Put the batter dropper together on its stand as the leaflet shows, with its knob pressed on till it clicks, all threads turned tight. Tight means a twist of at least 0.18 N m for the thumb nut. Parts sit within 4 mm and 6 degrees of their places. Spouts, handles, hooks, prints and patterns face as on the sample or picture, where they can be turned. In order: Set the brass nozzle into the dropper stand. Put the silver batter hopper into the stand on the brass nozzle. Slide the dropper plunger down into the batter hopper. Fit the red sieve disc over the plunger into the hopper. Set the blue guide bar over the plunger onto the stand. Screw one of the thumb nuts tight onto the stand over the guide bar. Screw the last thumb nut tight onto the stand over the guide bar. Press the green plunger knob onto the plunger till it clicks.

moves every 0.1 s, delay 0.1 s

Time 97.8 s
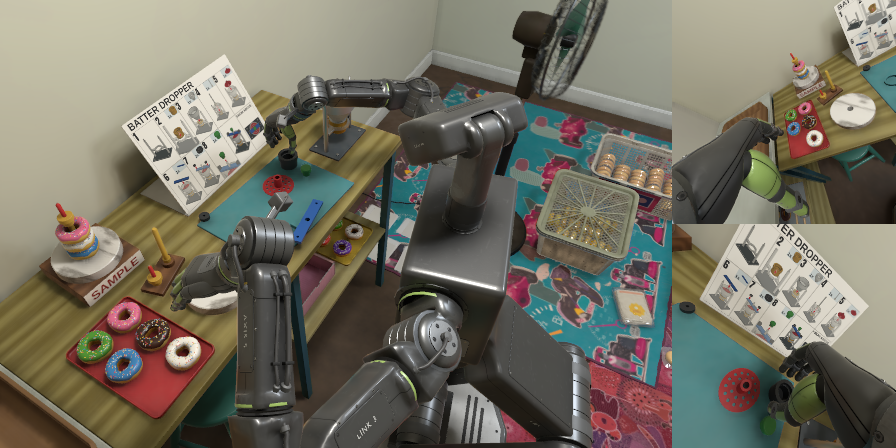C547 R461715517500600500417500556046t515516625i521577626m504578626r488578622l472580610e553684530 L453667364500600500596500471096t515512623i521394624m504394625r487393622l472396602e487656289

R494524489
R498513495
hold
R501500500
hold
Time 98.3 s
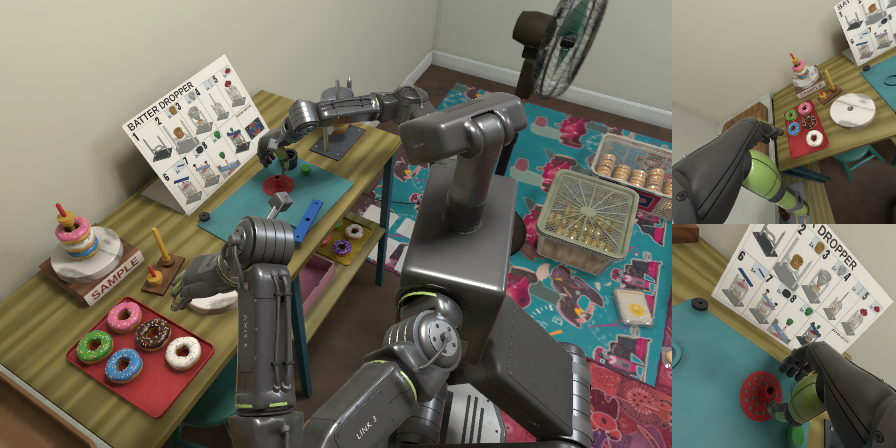C547 R456725512500600500417500556046t515516625i521577626m504578626r488578622l472580610e549688528 L453667364500600500596500471096t515512623i521394624m504394625r487393622l472396602e487656289

hold
hold
R502499500
R502499501
hold
R501500500
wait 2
R501510499t500507500i500494500m500495500r500495500l500496500
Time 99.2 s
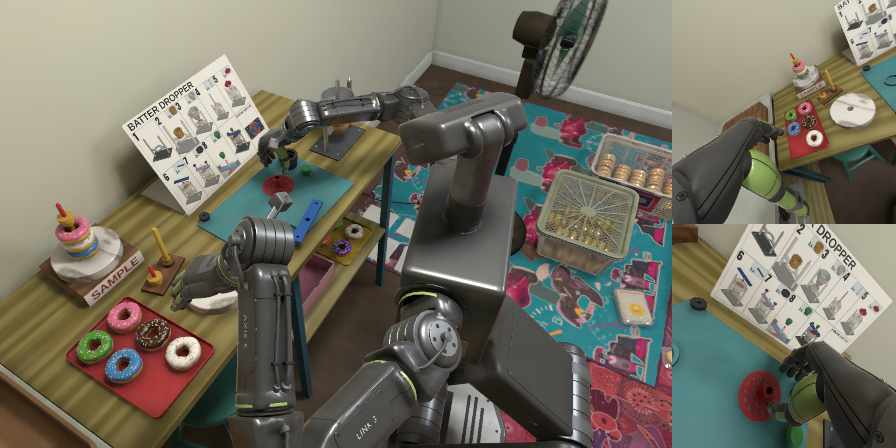C547 R457725512500600500417500556046t515516625i521577626m504578626r488578622l472580610e549688528 L453667364500600500596500471096t515512623i521394624m504394625r487393622l472396602e487656289

R501520499
R501524500t500506500i500494500m500495500r500495500l500496500
R501520500t500506500i500494500m500494500r500495500l500496500
R502515500t500505500i500494500m500494500r500495500l500496500
R501509499t500505500i500494500m500494500r500495500l500496500
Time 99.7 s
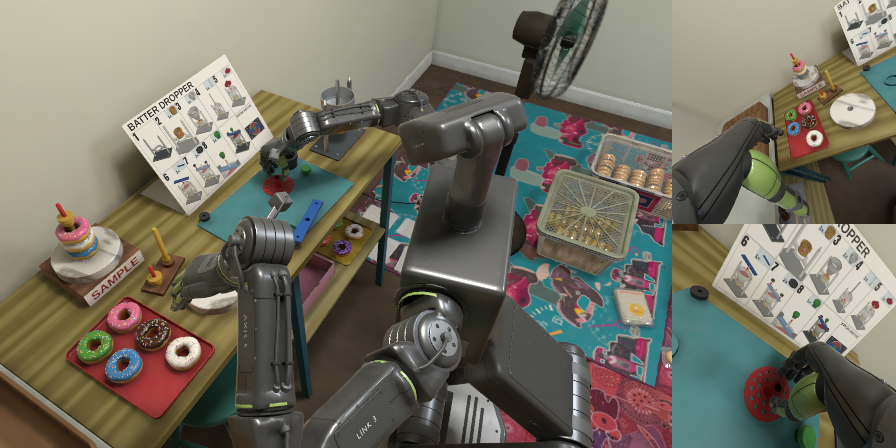C547 R456734512500600499417501556031t515524625i521569626m504571626r488571622l472575610e550692528 L453667364500600500596500471096t515512623i521394624m504394625r487393622l472396602e487656289

Rt500505500i500494500m500494500r500495500l500495500
Rt500505500i500494500m500494500r500495500l500495500
R501500500t500500499i500498500m500494500r500495500l500495500
Ri500499499m500494500r500495500l500494500
Rm500494499r500495500l500494500
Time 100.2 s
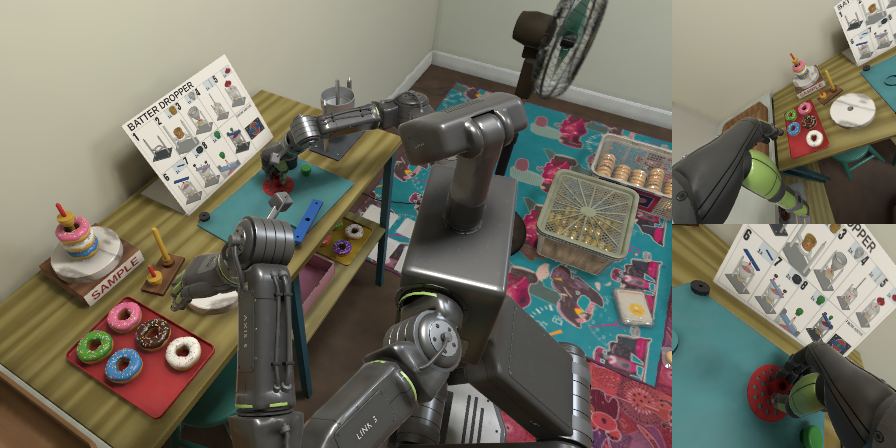C547 R456736512500600499417500556018t515528625i521563626m504561626r488563622l472567610e550692528 L453667364500600500596500471096t515512623i521394624m504394625r487393622l472396602e487656289

Rt501507499i500495499m500500499r500493500l501491500
Rt501513498i500493499m500501499
Rt500509498i500495499
R502498500t500509498i499494498m501498499
R502489500t501509498i499493498e493494499
